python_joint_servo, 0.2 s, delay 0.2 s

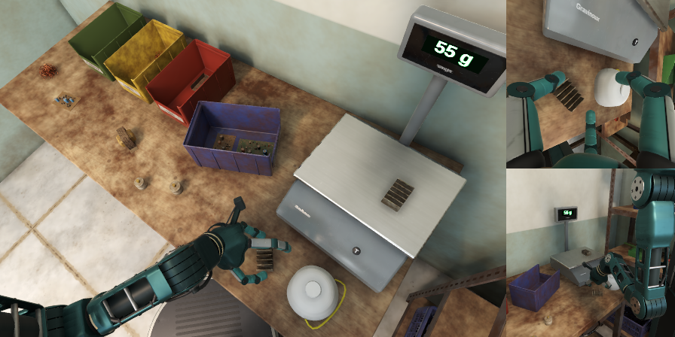R joints 74 -18 121 25 -74 69, 176 -322 78, -9 -67 -74, -91 -26 34, 88, tips 0 -53 153, 45 26 153, -45 26 153. Torso joints 765. Camera 17 -359 801, 46 5 -88, -14 -98 -13
arm.servo_j([1.298, -0.307, 2.118, 0.431, -1.294, 1.211])
arm.gripper.move(0.088)
arm.move_thumb(0.000, -0.053, 0.153)
arm.move_index(0.045, 0.026, 0.153)
arm.move_middle(-0.045, 0.026, 0.153)
torso.move(0.765)

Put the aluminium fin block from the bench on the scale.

arm.servo_j([1.298, -0.317, 2.011, 0.443, -1.185, 1.168])
arm.move_thumb(0.000, -0.052, 0.152)
arm.move_index(0.046, 0.026, 0.153)
arm.move_middle(-0.046, 0.026, 0.153)
